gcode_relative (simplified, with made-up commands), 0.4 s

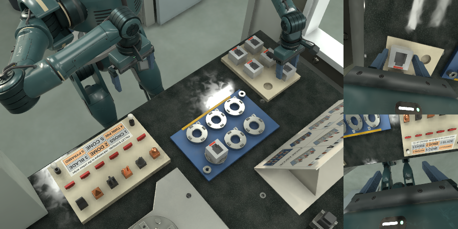R 333 -117 256, 0 0 -100, 0 -100 0, 110. L 547 391 46, 18 -1 -98, -8 -100 0, 66. Base. Camera 904 -463 1085, -41 34 -85, 67 74 -2

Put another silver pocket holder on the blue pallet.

T2 G91 G1 X0.1 Y0.0 Z0.0 A0.0 B0.0 C0.0 S12.5
